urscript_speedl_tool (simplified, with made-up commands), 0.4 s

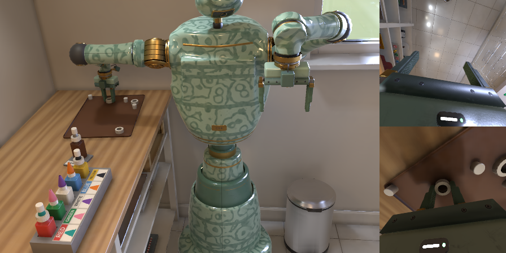R -455 843 1822, -1 100 -1, 94 0 -33, 35. L 226 506 983, 0 100 0, 99 0 -12, 110. Base. Camera 1746, -3 49 87, 100 6 0

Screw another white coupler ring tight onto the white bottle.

right: speedl(in_tool([-0.095, 0.012, -0.114, 0.00, 0.00, -0.25]), a=5)
right: rq_move(186)
left: speedl(in_tool([0.000, 0.000, 0.000, 0.00, 0.00, 0.00]), a=5)
left: rq_move(0)
set_base([0.000, 0.000, 0.000])
